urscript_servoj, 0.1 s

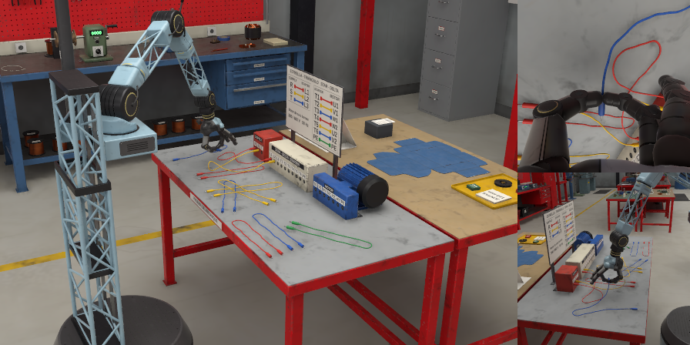R joints -41 58 -7 96 -2 15 27, 677 417 80, 22 4 -97, 95 22 23, 0, tips 0 -14 158, 30 100 174, 0 7 160, -30 99 174. Torso joints 673. Camera -655 -2411 1222, 45 81 -38, 87 -49 0
servoj([-0.7168, 1.0089, -0.1160, 1.6771, -0.0353, 0.2556, 0.4688])
rq_move(255)
set_thumb([0.000, -0.014, 0.158])
set_index([0.030, 0.100, 0.174])
set_middle([0.000, 0.007, 0.160])
set_ring([-0.030, 0.099, 0.174])
set_torso([0.673])

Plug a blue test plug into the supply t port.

servoj([-0.5667, 1.0016, 0.0054, 1.6876, -0.1290, 0.2033, 0.2168])
set_thumb([0.000, -0.006, 0.153])
set_index([0.030, 0.096, 0.175])
set_middle([0.000, -0.005, 0.152])
set_ring([-0.030, 0.097, 0.175])
